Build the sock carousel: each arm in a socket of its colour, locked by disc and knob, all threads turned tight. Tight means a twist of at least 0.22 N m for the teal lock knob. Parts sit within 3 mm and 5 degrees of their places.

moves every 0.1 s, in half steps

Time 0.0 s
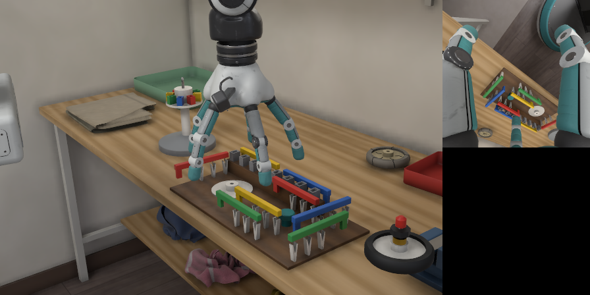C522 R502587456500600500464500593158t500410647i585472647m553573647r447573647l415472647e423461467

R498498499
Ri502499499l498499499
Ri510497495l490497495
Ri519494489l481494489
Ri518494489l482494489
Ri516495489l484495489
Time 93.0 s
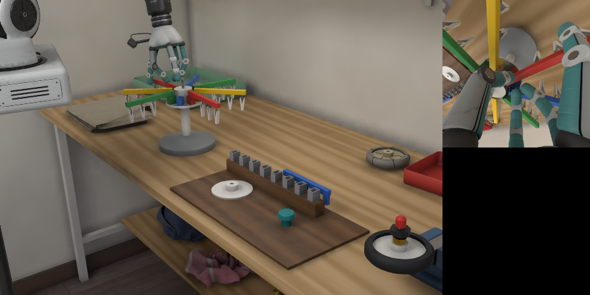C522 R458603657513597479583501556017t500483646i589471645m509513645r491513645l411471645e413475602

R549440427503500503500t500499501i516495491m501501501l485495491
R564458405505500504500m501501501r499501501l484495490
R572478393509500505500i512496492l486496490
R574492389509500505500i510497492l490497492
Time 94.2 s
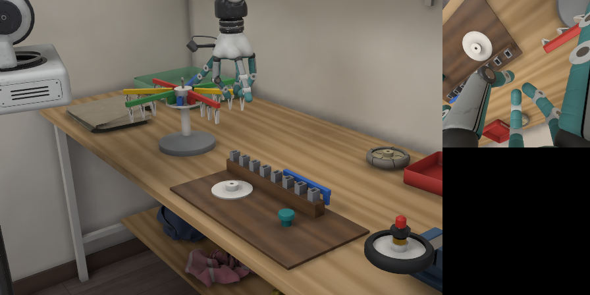C522 R504601591499600500583501556019t500482647i613463629m510514646r490514646l387463629e434469566

R572528393509500505500
R572532395509502505500
R572536395508502502500
R569540396508500502500
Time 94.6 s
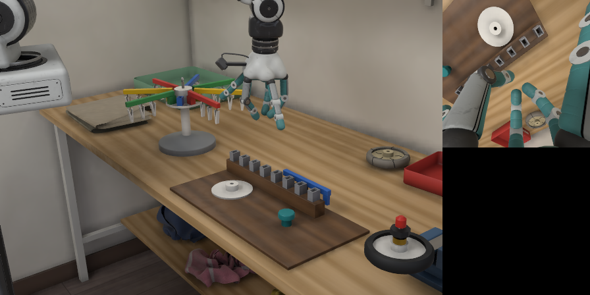C522 R520608569495600507583500555019t500482647i613463629m510514646r490514646l387463629e447478555

R569546398506500502500
R565552403
R554560419500500500500
R541566438
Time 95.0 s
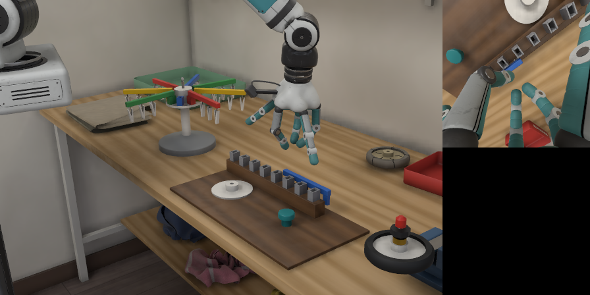C522 R534620548493599511583500556019t500482647i613463629m510514646r490514646l387463629e459493545

R522556463
R509538486
R501516498
hold
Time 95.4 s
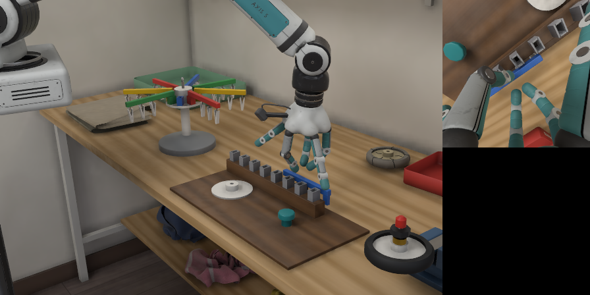C522 R538629543493599510583500556019t500482647i613463629m510514646r490514646l387463629e464502542

hold
hold
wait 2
R497498501
R497498503
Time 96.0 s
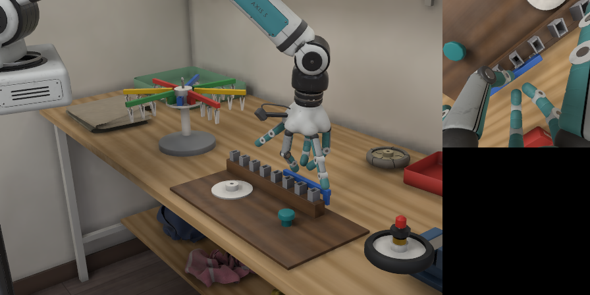C522 R538629543493599510583500556019t500482647i613463629m510514646r490514646l387463629e463501542

hold
hold
hold
R499510497
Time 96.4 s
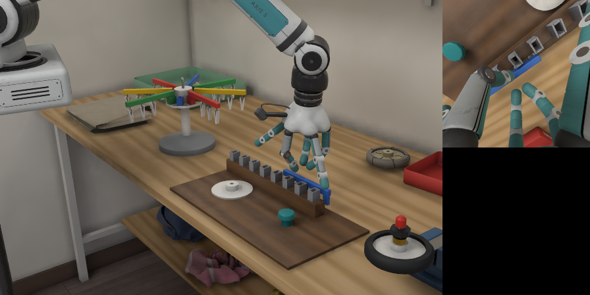C522 R538629544493599510583500556019t500482647i613463629m510514646r490514646l387463629e463501543

R499520497
R499524497
R498522499
R498520499
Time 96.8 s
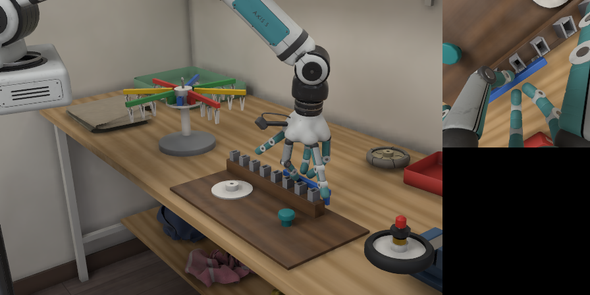C522 R538635543493599510583500556019t500482647i613463629m510514646r490514646l387463629e465505542

R498514499
R498506499
hold
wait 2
Rt500504500m499498500r502498500
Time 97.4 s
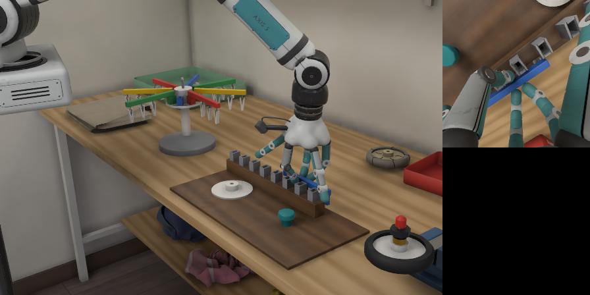C522 R538636543493599510583500556019t500482647i613463629m510514646r490514646l387463629e466506542

R498500499t500505500m498497500r502497500
Rt500505500m498496500r503496500
R498502499t500505500m497496500r503496500
Rt500501500m497496500r500499500
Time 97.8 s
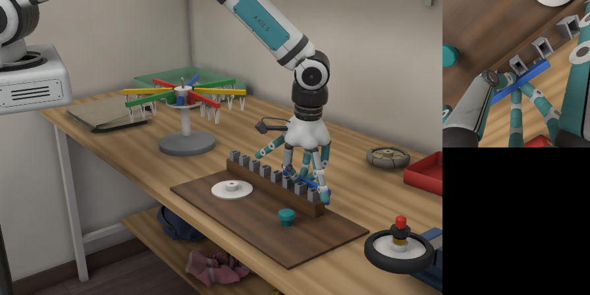C522 R538637543493599510583500556012t500486647i613463629m509512647r492512647l387463629e466506542

Rt500506497m497497498r502496498
R498502499t500515490i497501503m493490492r507490492l503501503
Rt500523484i494502505m490484487r511484487l506502505
R500488500t500523483i493502506m489483486r512483486l507503506
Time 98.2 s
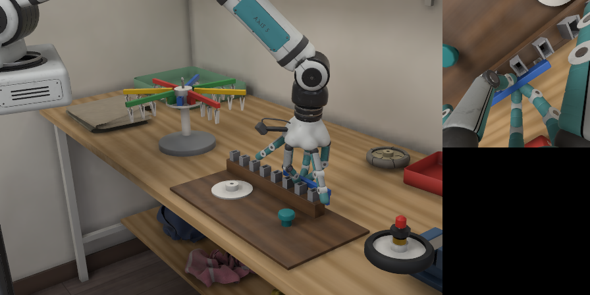C522 R538637543493599510583500556008t500488646i611464631m507511646r493511646l390464631e466507542

R503472503i493502505r511483487l506502505
R517462507i494502505l506502505
R532466512t500522485i494502505r510483488l506502505
R539492515i494502504l506502504
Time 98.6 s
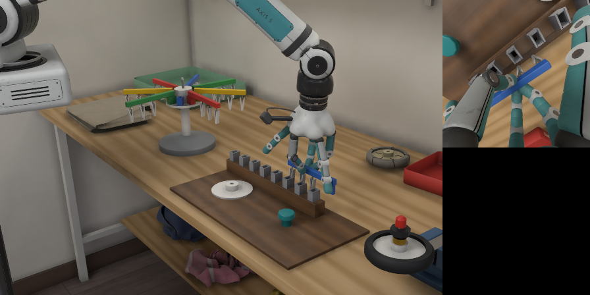C522 R542631545493599510583500556008t500489646i603466637m506510645r494510645l397467638e465506543

R537520516
R522532511
R509528505i495502503l504501502
R500516500i494502503m491483488l506502503
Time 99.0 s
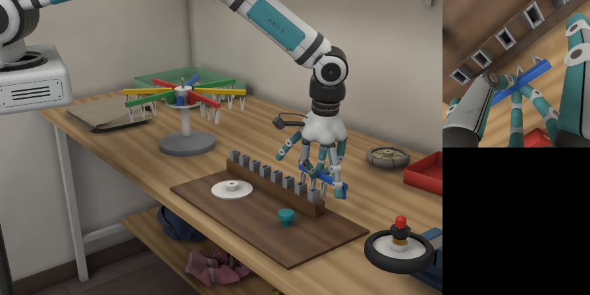C522 R547636547493599510583500556008t500488646i598468641m506510645r494510645l402468640e469515544

hold
Ri496501502r509482488l506502503
Ri496501502l505502502
hold
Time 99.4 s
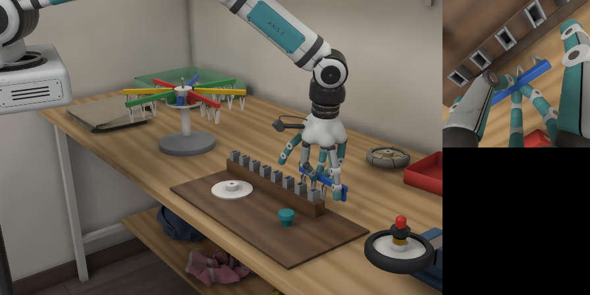C522 R547637547493599510583500556008t500488646i592470644m507510645r493510646l409470644e469515544

R496502499
R496506499498500499500
R498506499
R498504499
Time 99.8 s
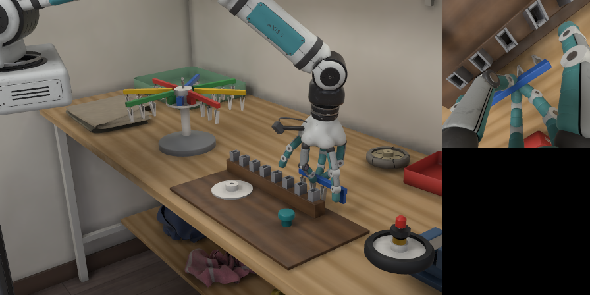C522 R547638547493599509583500556008t500488646i589471645m507510645r493510646l411471645e469516544

hold
hold
hold
Rt500512493m495491494r505490494
Rt500501500m500499500r500499500
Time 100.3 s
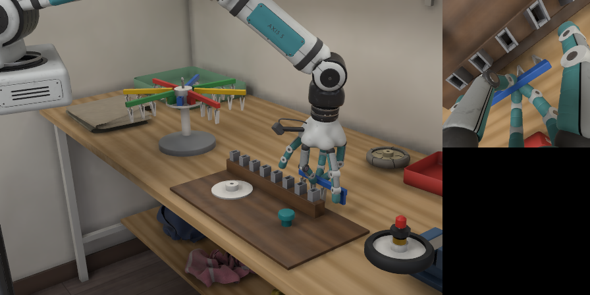C522 R547639547493599509583500556008t500488646i589471645m507510646r493510646l411471645e469516544

Rt500499500m500501500r500501500
Rm500501500r500501500
Rt500500499m500500499r499501499
Rt500499499i502500499m501501499l498499499
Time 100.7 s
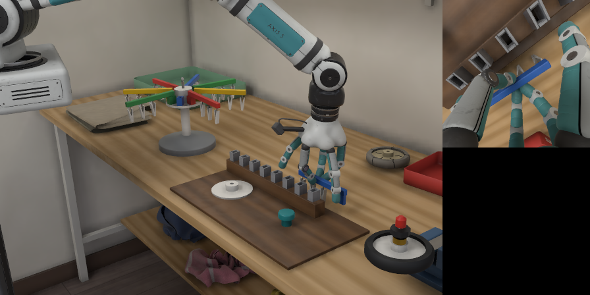C522 R547639547493599509583500556012t500486647i589471645m507512646r493512646l411471645e469516544

Rt500497499i503499499m502502499r498502499l497499499
Rt500497499r498502500
Rt500498500i503499498l497499499
Ri511496493m501501501l489496493
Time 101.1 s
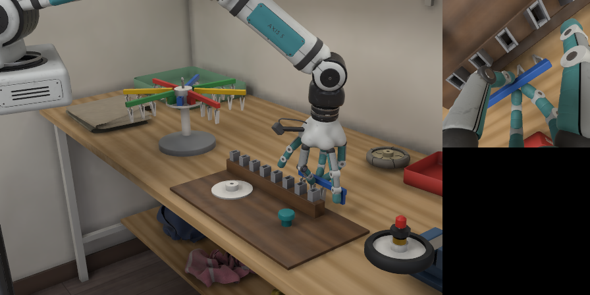C522 R547639547493599509583500556017t500483646i592470644m509514645r491514645l408470644e469516544

Rt500499501i515495490m501501501r499501501l485495491
Rl485495490
Ri511497491m501500501l489496492
Ri507498494l494498494
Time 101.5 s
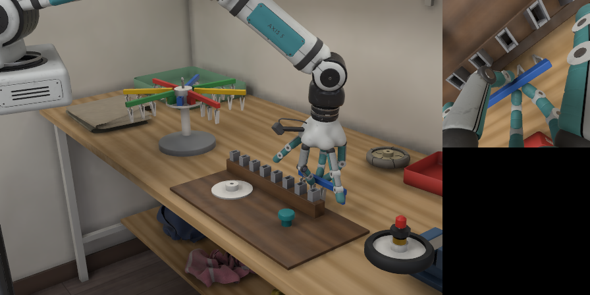C522 R547639547493599509583500556020t500482647i607465634m510515646r490515646l392465634e469516544

Rl496499496
R498492499498500499500i503499497l496499496
R500482500495500496500
R505468491484500491500r499500500l496499496
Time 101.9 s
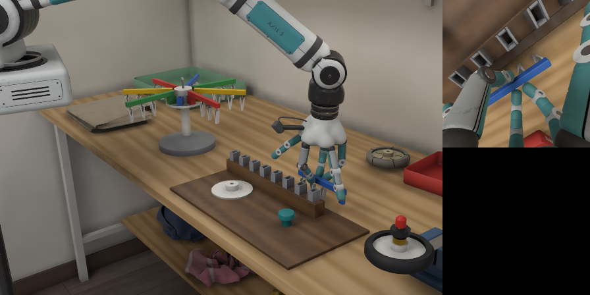C522 R547637547494600508583500556020t500482647i612464630m511515647r490515646l391465633e469514545

R512454476471500484500
R521454467464500482500l496499496
R525470462466500483500l496498496
R524490466476500488500
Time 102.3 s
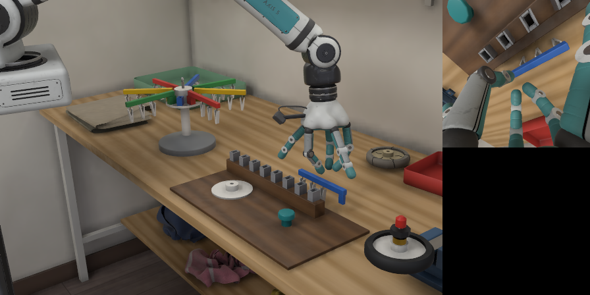C522 R552629539507599484583503555020t500482647i612464629m511515647r489515646l391465632e466506549

R514508477489500494500
R504512489l496499496
R499506496498500499500l497499497
hold
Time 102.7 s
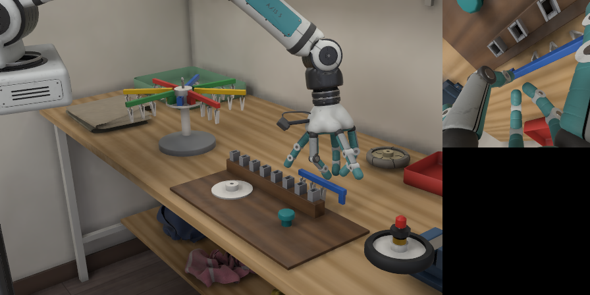C522 R554631536509597480583504555020t500482647i612464629m511515647r489515646l389464631e467509548

R497498501
hold
R497504501
R497512501
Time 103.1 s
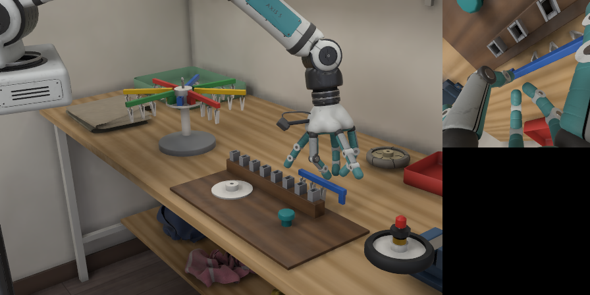C522 R554631536509597479583504555020t500482647i612464629m511515647r489515646l389464630e467509549

R499520502
R498524499
R498524499
R502516501501500498500
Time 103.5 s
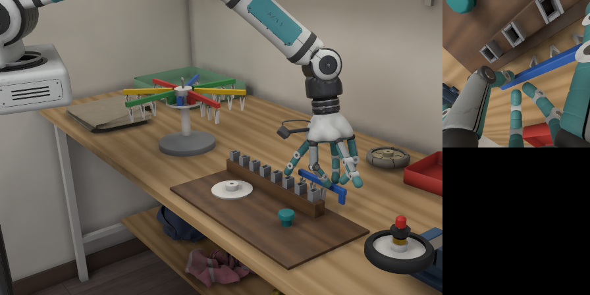C522 R554637536509597479583504555020t500482647i612464629m511515647r489515646l389464630e468512549

R501510503
hold
hold
hold
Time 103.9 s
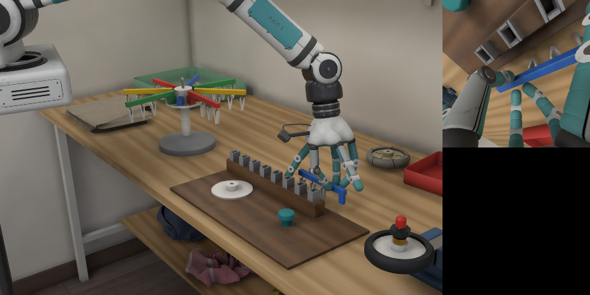C522 R555638537509597479583504555020t500482647i612464629m511515647r489515646l389464630e468514549

R498500499t500504500m498497500r502498500l499500499
Rt500505500m497496500r503496500
R500500500t500505500m497495500
R500500500t500505500m497495500r503496500
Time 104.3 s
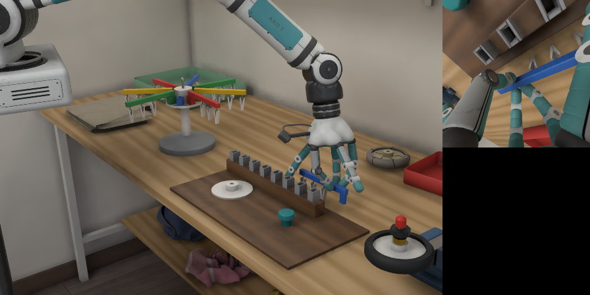C522 R555638537510597479583503555013t500486647i612464629m508512647r491512647l390464632e469514549

Rt500501500m499498500r503496500
R496502499t500505497m497495497r503496498
Rt500515490i497501503m492489491r507490492l501500500
R498498499t500523484i495501504m488483486r511484487l503501503
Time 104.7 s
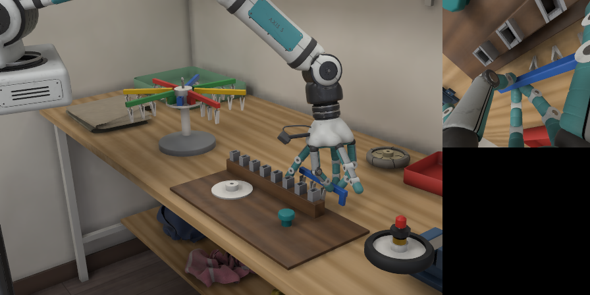C522 R555639537509597479583503555009t500487646i611464630m507510646r493510646l391465633e469514549

R497484501t500524483i494502505m488482486r511484486l506502505
R497466501i494502505r511484487l505502504
R489436507500496500500i494502505l505502504
R479412519500492500500i494502504r510484488l505502503
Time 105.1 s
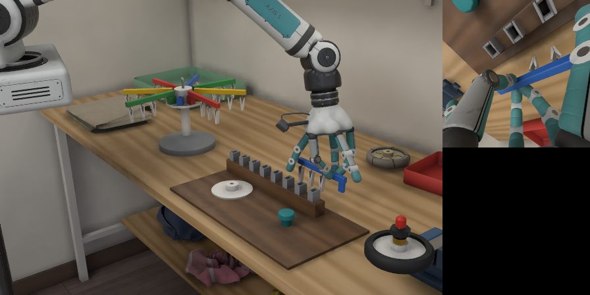C522 R554629538510597480582503557008t500488646i604466636m506510646r494510645l397467638e467508549

R461402538500482500500i494502504l505501503
R440406554500470500500i494502504
R428416567500460500500i493502504l505501503
R419428575499450502500i494502504l505502503
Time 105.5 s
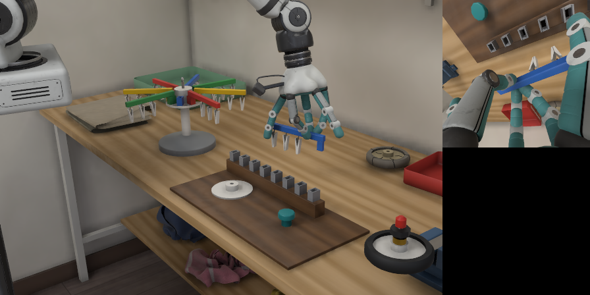C522 R541610551516597483566503575008t500488646i597468641m506510646r494510645l403468641e455487554

R413440579499440502500i494502504l505502503
R413448581502434501500i495502503m489482486r509483488
R410454582502428501500i494502503l503501501
R410460582501422503500
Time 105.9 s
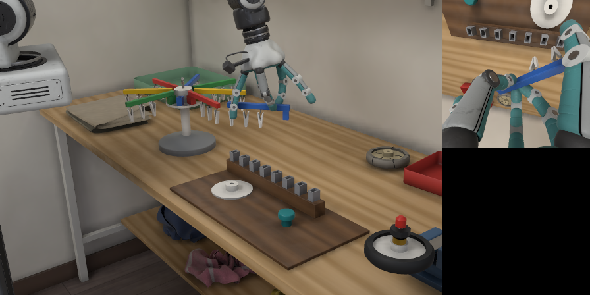C522 R522599569522597492520503598008t500488646i591471644m506510646r493510645l408470644e437470558

R410464584501418503500m490482487l503501501
R412468585502416501500l503501501
R410472584502416501500
R409476586501416503500
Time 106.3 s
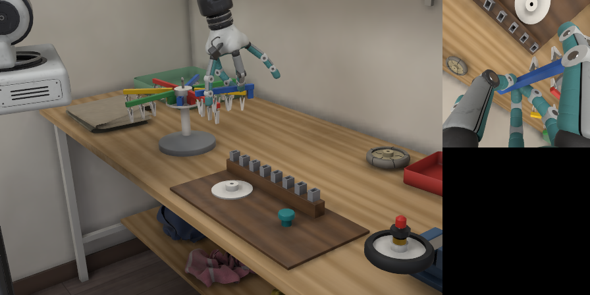C522 R502593588522597507458503591008t500488646i589471645m506510646r493510645l411471645e422460560

R409480586501416503500
R410484589501418503500
R410488589501424503500
R408494588501430503500
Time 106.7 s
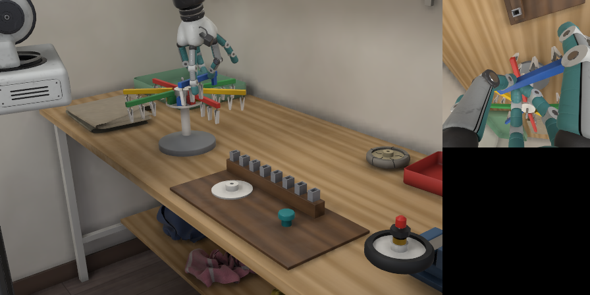C522 R482590608514598517415503552008t500488646i589471645m506510646r493510645l411471645e411457562

R408504588502438501500m491481487r509483488
R411518587502446501500
R427536571501464503500
R447550552501480503500
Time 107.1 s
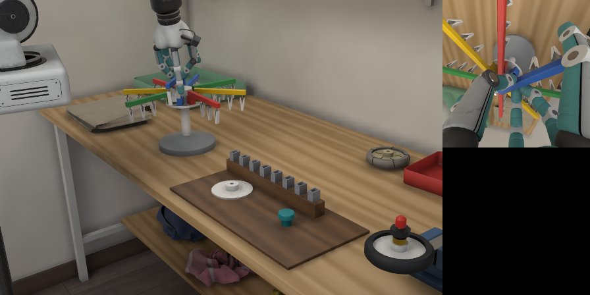C522 R464596625507598521402503521008t500488646i589471645m507510646r493510645l411471645e408457568

R472548529
R489536509
R496518499
R498504499502500501500
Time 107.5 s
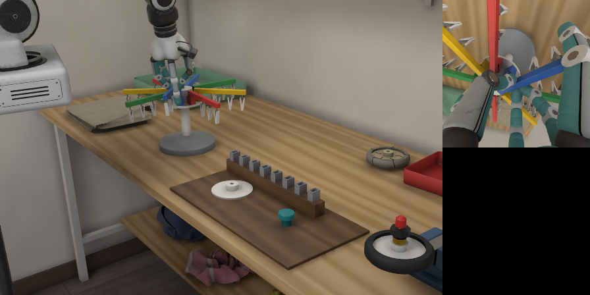C522 R462603628506598521402502519008t500488646i589471645m507510646r493510645l411471645e412460574

hold
R499498497
hold
R501502496503500503500m492481486r508483488
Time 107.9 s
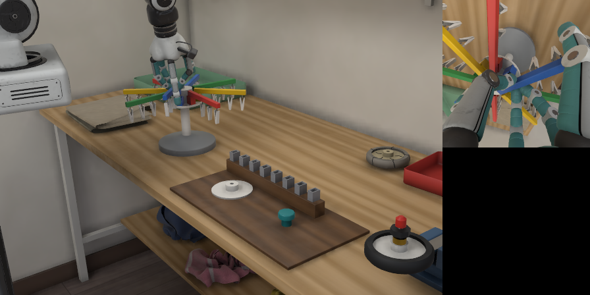C522 R462603628506597522402502519008t500488646i589471645m507510646r493510645l411471645e412460574

R502504494505500504500
R502508494
R499508497502500501500
R498510499
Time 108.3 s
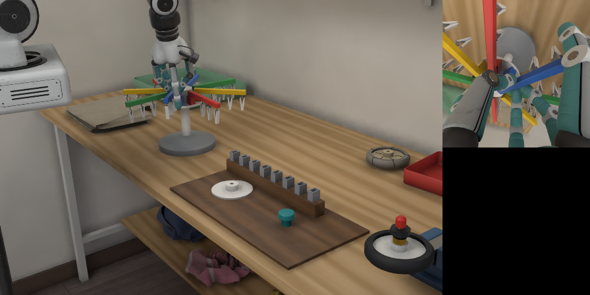C522 R462605628504597524402499519007t500488646i589471645m507509646r493510645l411471645e414461574

R499510497
R499510496
R499510497
R498510499
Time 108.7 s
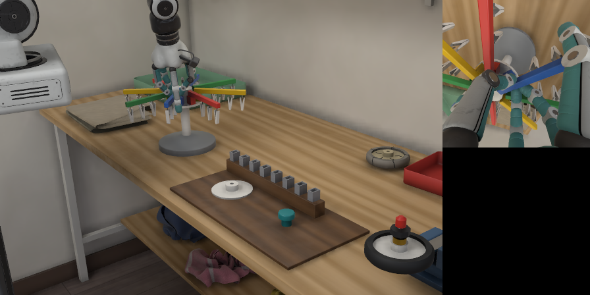C522 R462607628504597524402500519007t500488646i589471645m507509646r494510645l411471645e416462575

R499508497m492481487r507482488
R499508497
R499510497
R499506497
